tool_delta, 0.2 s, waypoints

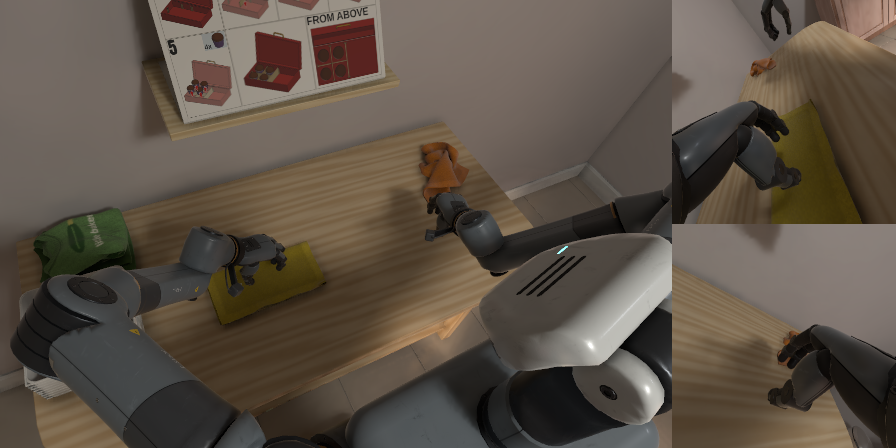R 332 863 644, -2 98 22, -2 -22 98, 43, tips 17 17 124, 26 77 125, 6 77 125, -15 77 121. L -76 910 505, 3 100 3, -76 5 -65, 55, tips 16 -11 123, 27 -82 125, 6 -83 124, -16 -83 121. Base. Camera 1757, 8 81 58, 100 -10 0

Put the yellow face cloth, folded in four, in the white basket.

R475519508501498506498t500500500i500499500m500499500r500499500 L498495508498500509501t500500500i500500500m500500500r500500500 B500500500
